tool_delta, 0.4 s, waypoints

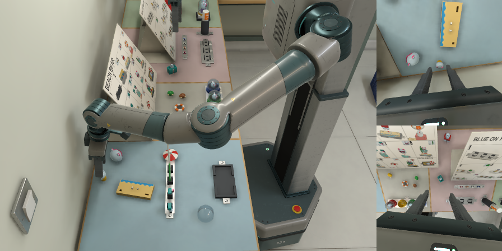R -41 803 1366, 0 100 0, 14 0 99, 68. L -291 995 762, -14 99 0, 1 0 -100, 47. Base. Camera 1061, 1 72 69, 100 -1 0

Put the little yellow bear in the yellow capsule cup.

R500500500 L506502529501500506500 B500500500
